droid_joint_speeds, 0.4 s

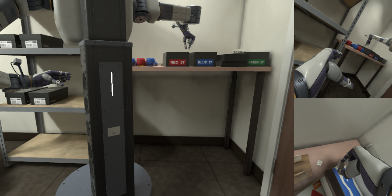R joints 68 95 -60 70 57 -80 62, 365 -819 967, 0 0 -100, 7 -100 0, 12, tips 15 26 125, 15 62 125, 7 45 63, -10 43 56, -22 42 51. L joints -37 37 -4 115 131 -57 -46, 237 123 764, -30 -93 -23, -87 36 -34, 96, tips 15 12 123, 21 -106 124, 4 -106 125, -13 -107 122, -28 -104 102. Torso joints 602. Base. Camera -727 171 854, 85 -47 -21, -49 -87 0

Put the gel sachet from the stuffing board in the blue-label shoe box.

[-0.04, -0.24, 0.05, -0.66, -0.29, -0.28, 0.57, 1.00, 0.000, 0.000, 0.000, 0.000, 0.000, 0.000, 0.000, 0.000, 0.000, 0.000, 0.000, 0.000, 0.000, 0.000, 0.000, 0.00, 0.00, 0.00, 0.00, 0.00, 0.00, 0.00, 0.00, 0.000, 0.000, 0.000, 0.000, 0.000, 0.000, 0.000, 0.000, 0.000, 0.000, 0.000, 0.000, 0.000, 0.000, 0.000, 0.000, 0.000, 0.000, 0.000]
